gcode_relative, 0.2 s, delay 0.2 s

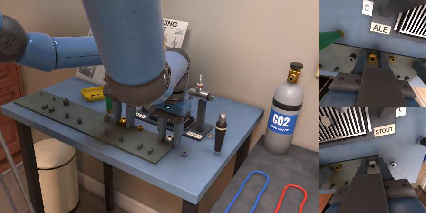R 531 -64 864, 0 0 -100, 0 -100 0, 39. L 533 100 865, 0 0 -100, 1 -100 0, 40. Base. Camera -143 -435 1360, 76 46 -46, 54 -84 4

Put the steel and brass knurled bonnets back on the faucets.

T1 G91 G1 X0.0 Y0.0 Z0.0 A0.0 B0.0 C0.0 S0.0
T2 G91 G1 X0.0 Y0.0 Z0.0 A0.0 B0.0 C0.0 S0.0
